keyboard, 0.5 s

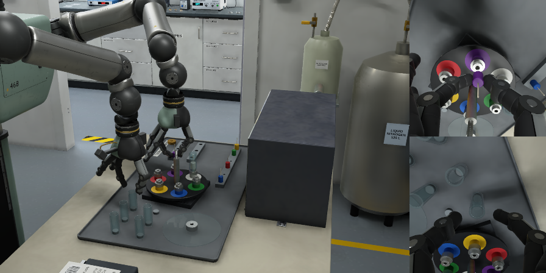R -193 588 1081, 0 100 0, -77 0 64, 40, tips 0 -30 145, 23 102 129, 0 28 146, -23 103 129. L -87 566 1237, 0 100 0, 97 0 23, 9, tips 0 15 144, 23 -77 145, 0 -12 146, -23 -87 141. Base. Camera 670, 0 38 92, 100 0 0

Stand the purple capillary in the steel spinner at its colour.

L> a1 f9 x9
